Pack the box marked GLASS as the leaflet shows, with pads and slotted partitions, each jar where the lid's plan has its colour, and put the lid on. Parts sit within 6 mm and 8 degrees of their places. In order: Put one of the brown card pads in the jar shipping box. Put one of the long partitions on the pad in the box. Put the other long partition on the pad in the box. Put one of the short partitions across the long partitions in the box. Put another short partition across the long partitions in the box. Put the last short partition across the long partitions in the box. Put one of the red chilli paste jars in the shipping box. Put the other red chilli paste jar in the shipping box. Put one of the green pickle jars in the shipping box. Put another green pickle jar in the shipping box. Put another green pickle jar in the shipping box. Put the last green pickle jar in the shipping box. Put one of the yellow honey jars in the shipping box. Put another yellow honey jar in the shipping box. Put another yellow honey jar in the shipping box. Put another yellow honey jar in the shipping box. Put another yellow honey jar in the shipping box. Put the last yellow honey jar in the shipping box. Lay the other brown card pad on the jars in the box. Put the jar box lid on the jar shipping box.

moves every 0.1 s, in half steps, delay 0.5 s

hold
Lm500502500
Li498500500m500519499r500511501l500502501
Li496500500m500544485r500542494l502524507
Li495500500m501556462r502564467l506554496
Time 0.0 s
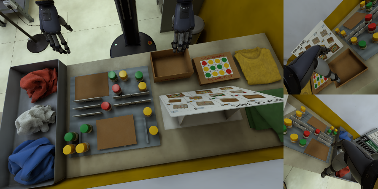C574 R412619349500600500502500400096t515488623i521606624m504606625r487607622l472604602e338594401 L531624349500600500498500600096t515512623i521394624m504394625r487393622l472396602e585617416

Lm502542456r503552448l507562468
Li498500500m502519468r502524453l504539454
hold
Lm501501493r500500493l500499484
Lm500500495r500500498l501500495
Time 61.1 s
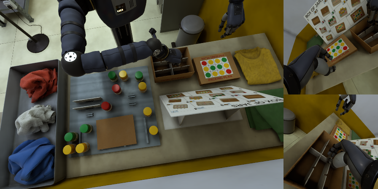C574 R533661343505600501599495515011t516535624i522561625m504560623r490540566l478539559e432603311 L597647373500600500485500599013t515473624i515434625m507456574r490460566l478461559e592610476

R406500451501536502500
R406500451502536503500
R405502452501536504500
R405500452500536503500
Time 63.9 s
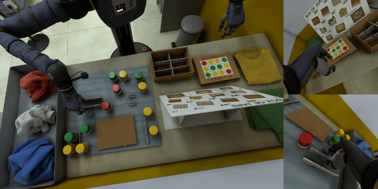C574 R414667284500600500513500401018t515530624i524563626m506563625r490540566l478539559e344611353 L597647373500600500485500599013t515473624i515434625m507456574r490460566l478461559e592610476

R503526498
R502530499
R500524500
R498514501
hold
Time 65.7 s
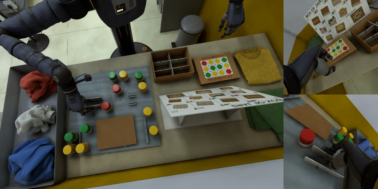C574 R415674284500600500513500401013t515533625i523561625m506561624r490540566l478539559e344611352 L597647373500600500485500599013t515473624i515434625m507456574r490460566l478461559e592610476

Rt502511496m499495498
Rt501513496i499494498m500495498
Rt501514495
Rt501514494
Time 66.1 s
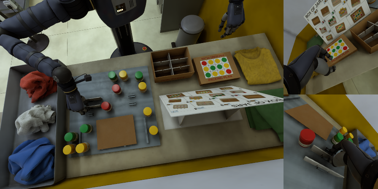C574 R415674284500600500513500401000t516541624i521556624m505556623r490540566l478539559e344611352 L597647373500600500485500599013t515473624i515434625m507456574r490460566l478461559e592610476

Rt501515494m501494497
R500496500
R500480500
R500458500
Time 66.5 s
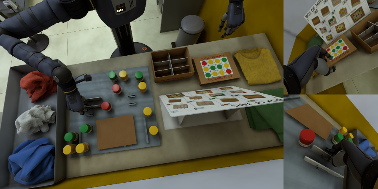C574 R415674284500600500513500401000t516542624i521555624m504555623r490540566l478539559e344611352 L597647373500600500485500599013t515473624i515434625m507456574r490460566l478461559e592610476

R500434500
R503418500
R515416507500490500500
R530426515500478500500
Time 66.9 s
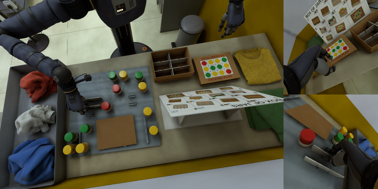C574 R415673284500600500513500401000t516542624i521555624m504555623r490540566l478539559e344611352 L597647373500600500485500599013t515473624i515434625m507456574r490460566l478461559e592610476

R559456527501470502500
R587486539501468502500
R598500545500466500500
R600502547502464499500
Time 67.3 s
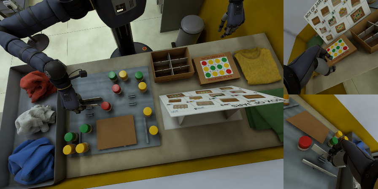C574 R416658284500600500514500401000t516542623i521556624m504555623r490540566l478539559e344610352 L597647373500600500485500599013t515473624i515434625m507456574r490460566l478461559e592610476

R597500546502464499500
R598500545500466500500e547484445
R598500545500466500500e554482442
R600498547499466498500e558484444
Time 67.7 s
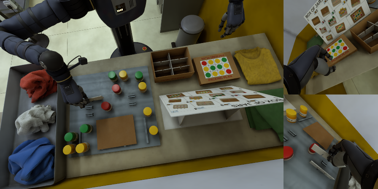C574 R433650292499600500539500408000t516542623i521556624m504555623r490540566l478539559e348609345 L597647373500600500485500599013t515473624i515434625m507456574r490460566l478461559e592610476

R598500548500464497500
R597500546502464499500
R598500545502466499500
R598500545500466500500
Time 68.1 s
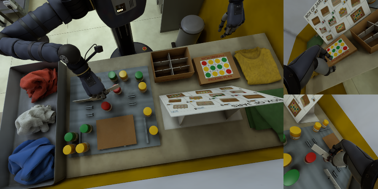C574 R452650300499600500559500419000t516542623i521556624m504555623r490540566l478539559e359606332 L596647373500600500485500599013t515473624i515434625m507456574r490460566l478461559e592610476

R600500547500466500500e587488457
R600498547500466497500e591486465
R597498546499466498500
R597500546500464500500
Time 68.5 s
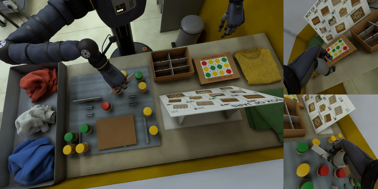C574 R473650311500600500578500438000t516542624i521556624m504555623r490540566l478539559e375604320 L597647373500600500485500599013t515473624i515434625m507456574r490460566l478461559e592610476

R597500546502464499500
R598500545500466497500
R598500545499466498500e601498497
R597500546500466500500e601496504
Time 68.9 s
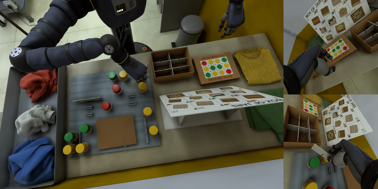C574 R495650321500600500592500460000t516542623i521556624m504555623r490540566l478539559e396602312 L597647373500600500485500599013t515473624i515434625m507456574r490460566l478461559e592610476

R597498546500466497500
R596498545500466497500
R589500542499468498500
R578504538500472500500
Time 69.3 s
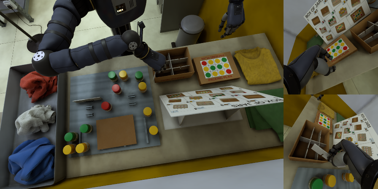C574 R517650331500600500599500486000t516542623i521556624m504555623r490540566l478539559e419602310 L597647373500600500485500599013t515473624i515434625m507456574r490460566l478461559e592610476

R552514525502482499500
R523524511500492497500
R506518501
Re500496500
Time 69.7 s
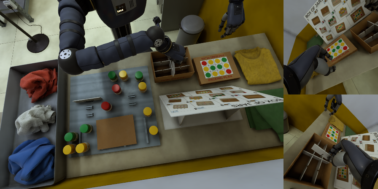C574 R540650342499600500599501515000t516542623i521556624m504555623r490540566l478539559e440604313 L597647373500600500485500599013t515473624i515434625m507456574r490460566l478461559e592610476

hold
hold
hold
hold
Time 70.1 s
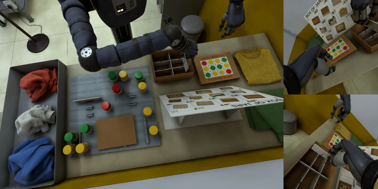C574 R548654345500600500597500524000t516542623i521556624m504555623r490540566l478539559e448608315 L597647373500600500485500599013t515473624i515434625m507456574r490460566l478461559e592610476

hold
hold
R497500502507502500500
R494502502513502498500
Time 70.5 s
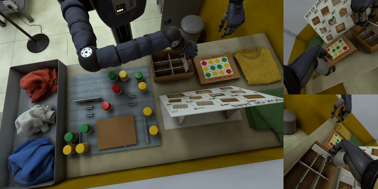C574 R548654345500600500597500523000t516542623i521556624m504555623r490540566l478539559e448607315 L597647373500600500485500599013t515473624i515434625m507456574r490460566l478461559e592610476

R493506500513502498500
R494508499510502500500
R497512500
R499514498
R500510497497500500500
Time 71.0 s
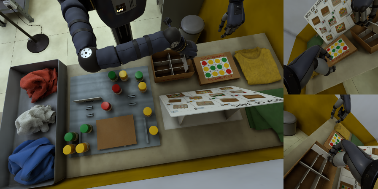C574 R547654346501600506597497522000t516542623i521556624m504555623r490540566l478539559e447609315 L597647373500600500485500599013t515473624i515434625m507456574r490460566l478461559e592610476

R500508497494500499500
R500510503492500499500
R499514506490500497500
R499520506
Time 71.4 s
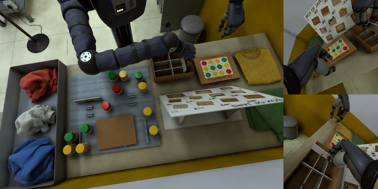C574 R546657346501600509598497522000t516542623i521556624m504555623r490540566l478539559e445611314 L597647373500600500485500599013t515473624i515434625m507456574r490460566l478461559e592610476

R500524503497500500500
R500522500
R500520500
R498522501
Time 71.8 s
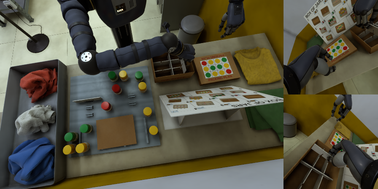C574 R546659346502600504598497522000t516542624i521556624m504555623r490540566l478539559e446611314 L597647373500600500485500599013t515473624i515434625m507456574r490460566l478461559e592610476

R498524501
R500522500
R500520500
R500520500
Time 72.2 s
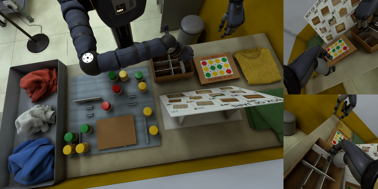C574 R547664346502600503598497522000t516542623i521556624m504555623r490540566l478539559e446613315 L597647373500600500485500599013t515473624i515434625m507456574r490460566l478461559e592610476

R499522498e497504500
R499522498
R500520500
R500514500
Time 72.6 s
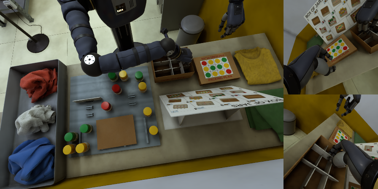C574 R546669346502600503598497522000t516542623i521556624m504555623r490540566l478539559e446616315 L597647373500600500485500599013t515473624i515434625m507456574r490460566l478461559e592610476

hold
hold
R498500501
hold
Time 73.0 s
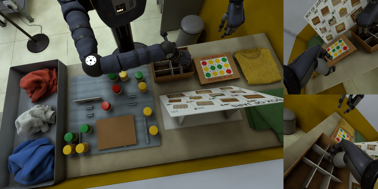C574 R546673346502600503598497522000t516542623i521556624m504555623r490540566l478539559e446618315 L597647373500600500485500599013t515473624i515434625m507456574r490460566l478461559e592610476

hold
hold
Rt499502499i500497499m500498499
Rt501500500i500499500m500499500
Rt500499500i500502500m500502500
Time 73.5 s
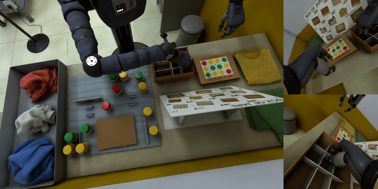C574 R546674346502600503598497522000t516542623i521556624m504555623r490540566l478539559e446618315 L597647373500600500485500599013t515473624i515434625m507456574r490460566l478461559e592610476

R500496500t500498500i500503500m500503500
R500478500t500497500i500504500m500504500
R500452500500502500500t500492500i500505500m500506501
R493428497500510500500i501504501m501505502
R484420494500518500500t499494501i502502501
R450446482500526500500t499496500m501501501e448454483
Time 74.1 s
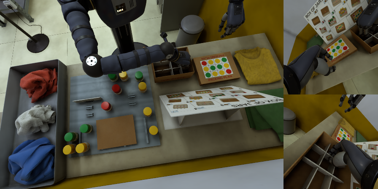C574 R546674346502600503598497522002t516540624i521558624m504557623r490540566l478539559e446618315 L597647373500600500485500599013t515473624i515434625m507456574r490460566l478461559e592610476

R415478467501532502500t499498500i502500500m501501501e418466478
R397496458501536502500
R394500458500536503500
R397498458500534503500i500501500
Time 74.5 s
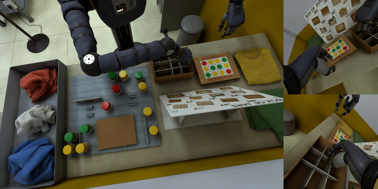C574 R546662346503600503599497517014t516533624i521562625m505562624r490540566l478539559e444611314 L597647373500600500485500599013t515473624i515434625m507456574r490460566l478461559e592610476

R396500461500534503500
R395502459500536503500e399496506
R394502458500536503500e396496513
R397500458501536502500e399500520
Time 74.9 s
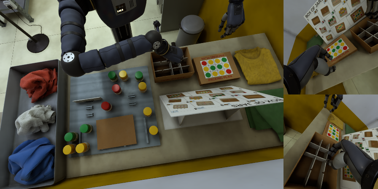C574 R524657337503600502599497489017t515531624i524563625m506563625r490540566l478539559e424606310 L597647373500600500485500599013t515473624i515434625m507456574r490460566l478461559e592610476

R397500458501536502500e398498529
R395502459500536503500
R395500459500536503500
R397498458500534503500
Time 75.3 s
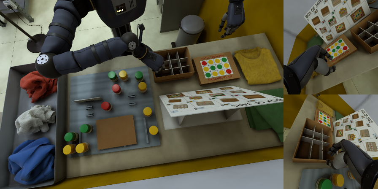C574 R502657328502600501593498463018t515531624i524563625m506563625r490540566l478539559e401606311 L597647373500600500485500599013t515473624i515434625m507456574r490460566l478461559e592610476

R397500458500534503500
R395500459500536503500
R395500459500536503500
R397500458500536503500
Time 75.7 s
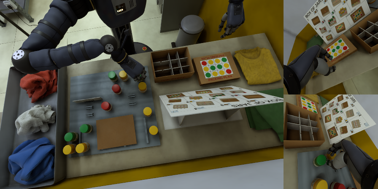C574 R479657320503600501579498439018t515531624i524563625m506563625r490540566l478539559e378606319 L597647373500600500485500599013t515473624i515434625m507456574r490460566l478461559e592610476

R398500460501536502500
R397500458501536502500
R397500458500536503500
R397500458500536503500
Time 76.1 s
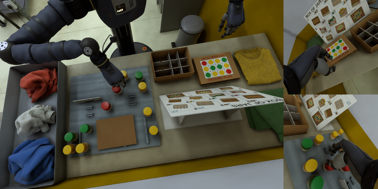C574 R456657311502600500560499420018t515531624i524563625m506563625r490540566l478539559e359609332 L597647373500600500485500599013t515473624i515434625m507456574r490460566l478461559e592610476

R401504460500534503500
R416522469500528503500
R437540476500522500500
R465544486500512500500e493508517 Le500498500
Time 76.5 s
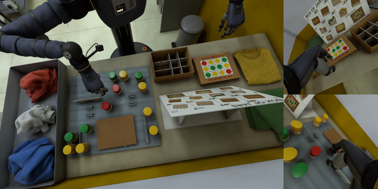C574 R436657303501600500539500408018t515531624i524563625m506563625r490540566l478539559e346610348 L597647373500600500485500599013t515473624i515434625m507456574r490460566l478461559e592610476

R488540494
R499522498
hold
R500500500
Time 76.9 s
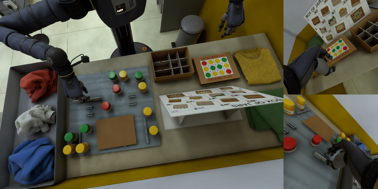C574 R415662295500600500515500401018t515531624i524563625m506563625r490540566l478539559e341610359 L597647373500600500485500599013t515473624i515434625m507456574r490460566l478461559e592610476

hold
hold
hold
R500512500500502500500
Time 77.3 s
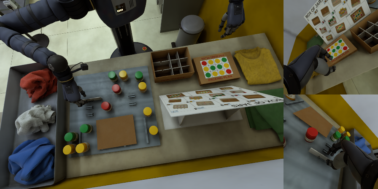C574 R413667294500600500514500401018t515531624i524563625m506563625r490540566l478539559e340611360 L597647373500600500485500599013t515473624i515434625m507456574r490460566l478461559e592610476

R500526500
R500530500
R501528502
hold
R500504500
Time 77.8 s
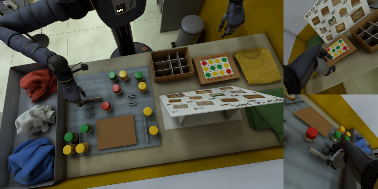C574 R413669294500600500513500401018t515531624i524563625m506563625r490540566l478539559e340611360 L597647373500600500485500599013t515473624i515434625m507456574r490460566l478461559e592610476

hold
hold
hold
Rt500506500i498496499m499494498
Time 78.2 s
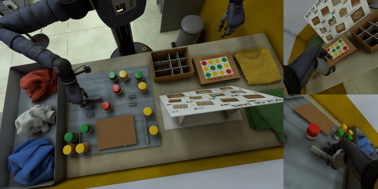C574 R413674294500600500513500401018t515531624i524563625m506563625r490540566l478539559e341611359 L597647373500600500485500599013t515473624i515434625m507456574r490460566l478461559e592610476

hold
Rt501506500i498496499m499494498
Rt501508499i499496499m499495498
Rt502508498i500496499m499495498
Rt501507498m500495498
Rt501509497i500496499m500495498
Rt501509498
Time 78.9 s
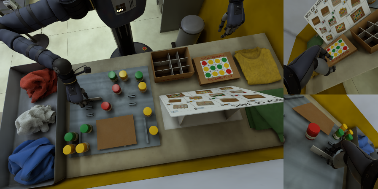C574 R413674294500600500513500401009t515536624i522560625m505558624r490540566l478539559e341611358 L597647373500600500485500599013t515473624i515434625m507456574r490460566l478461559e592610476

Rt500509498m500495498
Rt500509497i499497500m500494497
Rt501513496
Rt501515494
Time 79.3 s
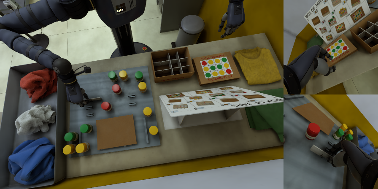C574 R413674294500600500513500401000t516541623i522556624m504555623r490540566l478539559e341611359 L597647373500600500485500599013t515473624i515434625m507456574r490460566l478461559e592610476

R500498500
R500480500
R499458498
R500434500
R501416502t499504498i500494498
R511416505500488500500t499505498
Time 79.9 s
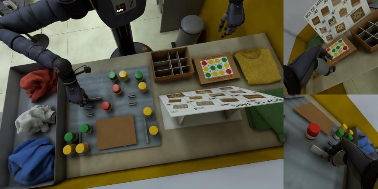C574 R414673294500600500513500401000t515542624i521556625m504555623r490540566l478539559e341611359 L597647373500600500485500599013t515473624i515434625m507456574r490460566l478461559e592610476

R524428510500476500500t499506497
R551458523500468500500t500511496
R576486534500464500500t501514494i500495498
R587500539500462500500t501515494
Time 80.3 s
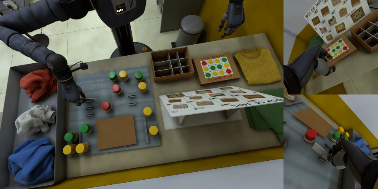C574 R414660294500600500513500401000t516542624i521557625m504554622r490540566l478539559e340611360 L597647373500600500485500599013t515473624i515434625m507456574r490460566l478461559e592610476

R588502538500462500500
R587500539502462499500
R588500541502462499500
R588500541500462500500e544488441
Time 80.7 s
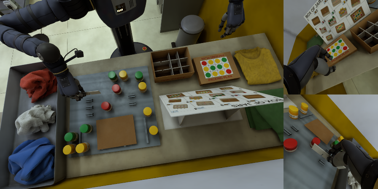C574 R424650299500600500534500406000t516541624i521556625m504553622r490540566l478539559e342610356 L596647373500600500485500599013t515473624i515434625m507456574r490460566l478461559e592610476

R587500539500462500500e549484441
R587500539500464500500e555486439
R587500539502464499500e563486440
R588498538502462499500
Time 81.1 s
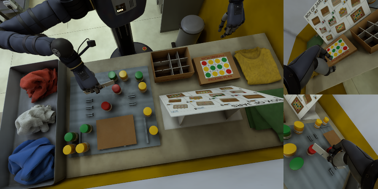C574 R443650307500600500560500420000t516542623i521556625m504554622r490540566l478539559e349609344 L597647373500600500485500599013t515473624i515434625m507456574r490460566l478461559e592610476

R587500539499462498500
R587500539499462498500
R588500541502462499500
R588500541502462499500
